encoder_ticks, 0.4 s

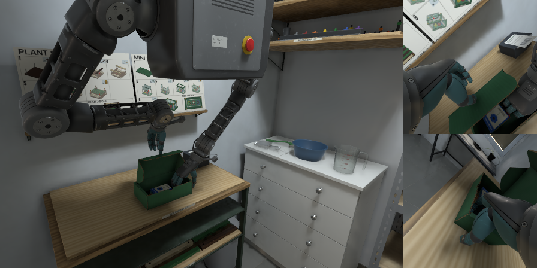R joints 44 40 -119 96 -4 -15 34, 241 -98 911, 12 -4 -99, 7 100 -3, 63, tips 15 8 124, 20 86 125, 4 86 125, -12 86 122. L joints 32 31 -92 121 -8 -81 81, 311 -6 1097, 4 -2 -100, -97 24 -4, 35, tips 15 -25 122, 21 -75 125, 4 -75 125, -13 -76 122. Torso joints 696. Base. Camera -505 443 1446, 73 -62 -29, -64 -77 2
2543,2501,699,3137,2006,1879,2436,63,15,8,124,20,86,125,4,86,125,-12,86,122,2412,2402,1006,3421,1961,1130,2967,35,15,-25,122,21,-75,125,4,-75,125,-13,-76,122,696,0,0,2048

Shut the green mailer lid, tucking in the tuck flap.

2567,2474,667,3122,2044,1862,2436,68,15,9,124,24,95,126,4,86,125,-12,85,122,2403,2402,996,3406,1940,1138,2976,55,16,-6,125,21,-74,125,4,-75,125,-12,-76,122,695,0,0,2048
